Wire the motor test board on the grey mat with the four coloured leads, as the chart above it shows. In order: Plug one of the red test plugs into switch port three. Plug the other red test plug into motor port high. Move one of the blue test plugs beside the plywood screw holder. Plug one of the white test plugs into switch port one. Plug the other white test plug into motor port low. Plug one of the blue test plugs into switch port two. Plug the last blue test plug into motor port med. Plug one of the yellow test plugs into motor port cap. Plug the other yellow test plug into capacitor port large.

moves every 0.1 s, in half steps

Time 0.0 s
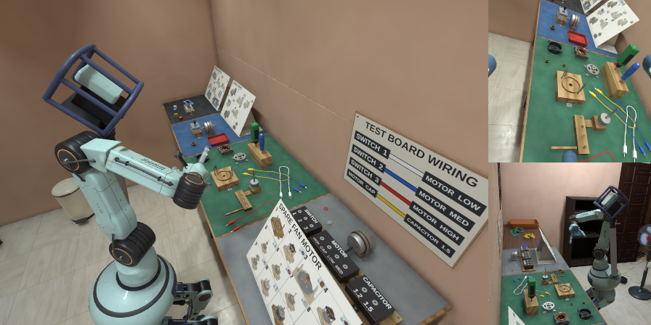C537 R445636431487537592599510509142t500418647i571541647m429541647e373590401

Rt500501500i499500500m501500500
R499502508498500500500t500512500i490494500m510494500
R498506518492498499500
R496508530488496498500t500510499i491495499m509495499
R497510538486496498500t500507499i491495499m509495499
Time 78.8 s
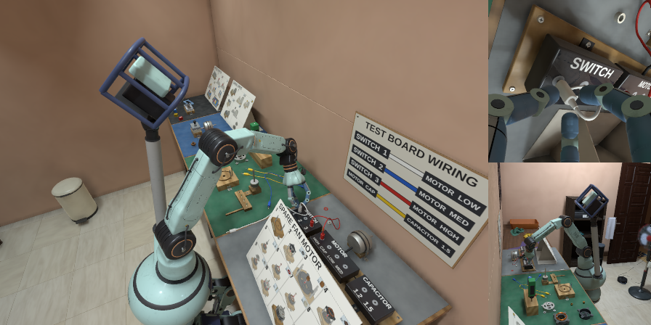C537 R543699438519586452532449420024t500480646i517510647m482510646e469608420

hold
Rt500504500i495497500m504498500
Rt500504500i496498499m504498500
Rt500504500m504498500
Rt500502499i496498498m503498498
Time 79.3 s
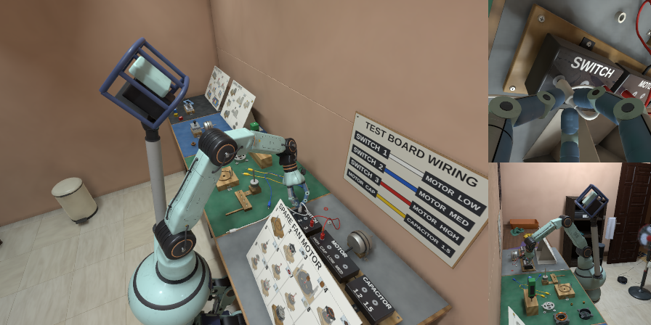C537 R543699438519586452532449420010t500487646i511506646m488507647e469608420

Rt500505498i491495496m508495496
Rt500502499i498499499m502499499
Rt500505498i493496496m508496496
Rt500508496i488494493m513494493
R500506500t500509495i486493491m515493491
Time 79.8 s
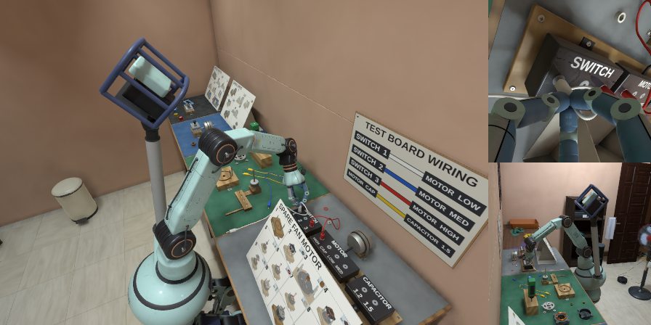C537 R543699438519586452532449420001t500492644i508503645m491504645e469608420

R500516502
R497524504
R498530502t500506497
R500532500t500502500i491495496m509495496
R500526500t500497502i495497498m504497499
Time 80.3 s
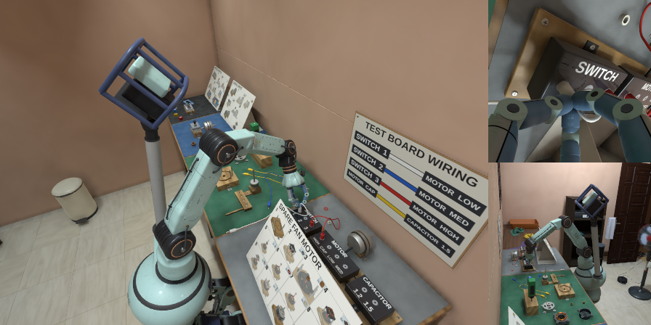C537 R543702439520586452531448420001t500495643i508506645m492506644e470609421

R500520500
R503510496t500498501m504495498
R503504494
R503500494i494495497
hold
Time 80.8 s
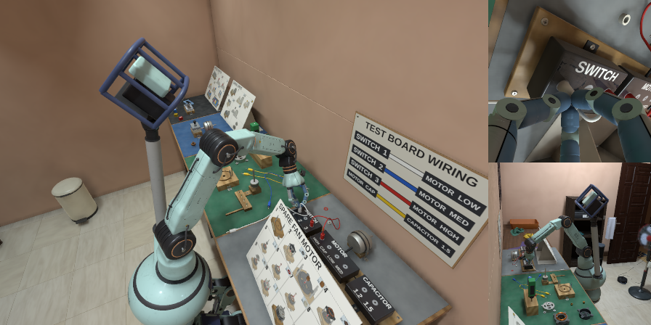C537 R543702439519586452532448420002t500492644i509505646m492505645e470608421

R500500498
hold
Rt500502499i493497497m506497498
R500502500i492497496m507497497
Ri493498496m506498497
Rt500497500i498501498m501501499
Rt500491502i505504501m494504501
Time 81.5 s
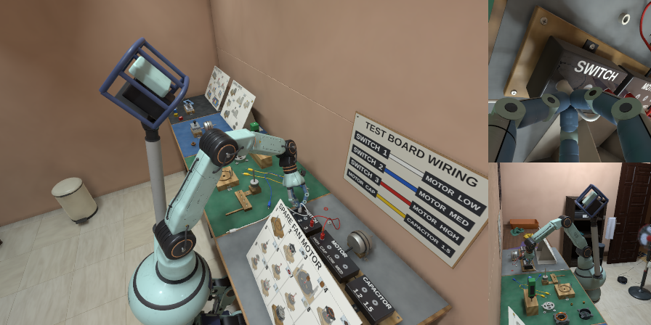C537 R543702438519586452532449420003t500491644i509504645m491504645e470608421

Rt500489502i508506501m492506502
Ri508506502m492506502
Ri504503501m495503501
Rm498501500
hold
R500496500t500496500i503502500m497501500
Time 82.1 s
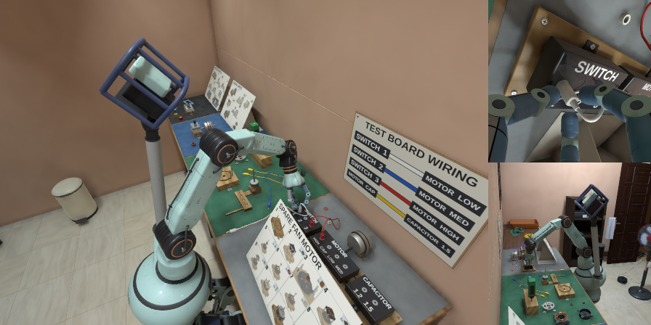C537 R543702438519586452532449420022t500481646i517510647m483510646e470608421

R500492502
R497482504
R497472508m499501500
R496462512
R494454513
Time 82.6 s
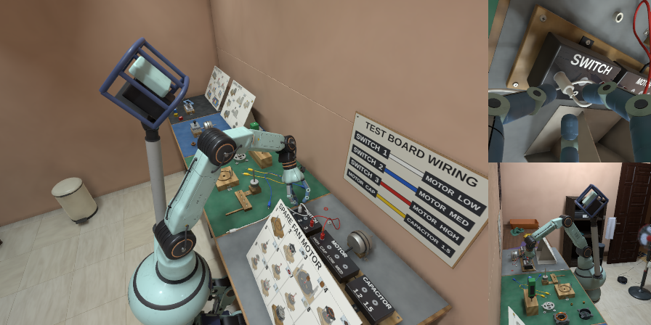C537 R542696440519586452532449420029t500477646i519511647m480511647e468607420

R482450516495496509500
R457456523484484526500
R440462526481476540500
R432468525484474548500
R431474519491476553500
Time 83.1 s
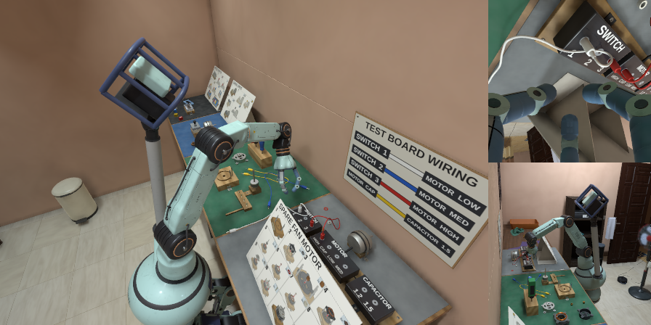C537 R530684446505583445556452433030t500477646i520511647m480511647e466607423

R433482515501476555500
R434490509509478554500
R437496502513478552500
R440504496517480553500
R441510490523480552500
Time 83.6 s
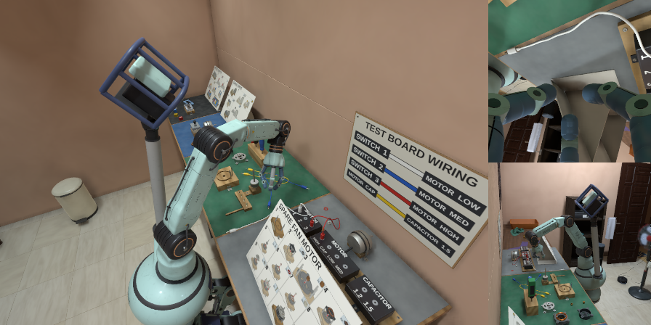C537 R511681448476583449584492447030t500477646i520512647m480511647e465606422

R442516484528480550500
R440518480530480546500
R438520478532480545500
R435524475533480543500
R437528472535478541500
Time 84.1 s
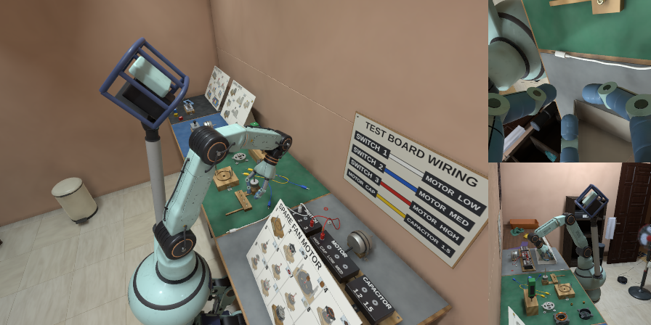C537 R494687443449579465586541469030t500477646i520512647m480511647e463602416

R442534468537478539500
R456546464540476536500
R473560458542474532500
R491562460537476525500
R504556468530480518500
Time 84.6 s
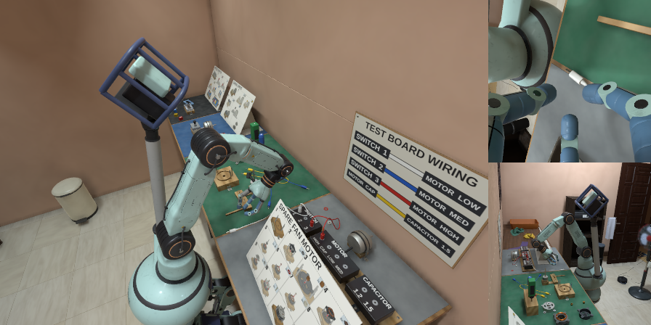C537 R483700433432570478570571509030t500477646i520512647m480511647e466603412

R511540479519486511500
R508520489507494505500
hold
hold
R469514490500498498500
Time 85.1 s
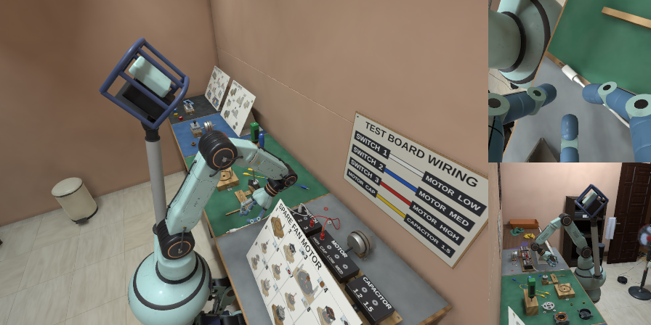C537 R484705430430568480565573519030t500477646i520512647m480511647e470606412

R440528480
R438532480
R455532486500498500500
R471532490
R483530494
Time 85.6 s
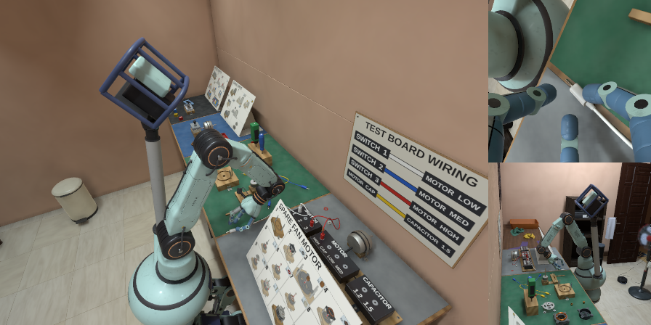C537 R471713426430568479565573520030t500477646i520512647m480511647e467604412

R488530496
R492528497
R496520499
R500512500
hold
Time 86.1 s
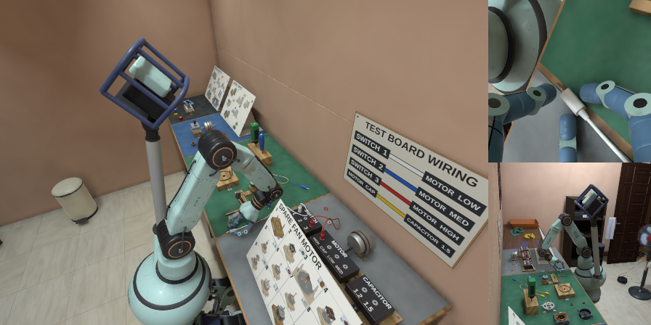C537 R470719425430568479565573520027t500477646i519508646m480508646e469606413

Ri501504501m500504501
hold
Ri501506502m499506502
Rt500505500i497503501m503503501
R498506500t500503499i496501500m503502500
R498508500t500507498i491498497m509498497
Rt500510496i485495494m515495494
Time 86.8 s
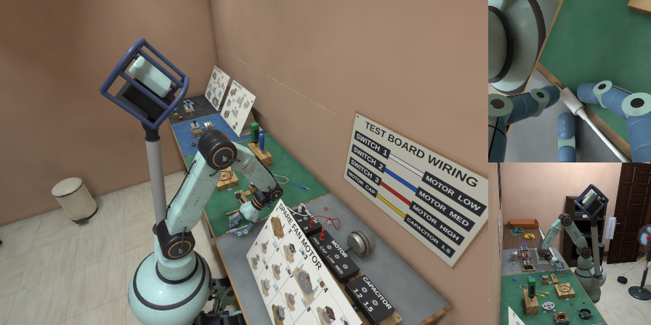C537 R470719425430568479565573520020t500481645i517506645m483506645e470606413

R498506500t500511495i485495493m515495493
Rt500508496i488496494m512496494
Rm512497495
Rt500502500
Rt500501500
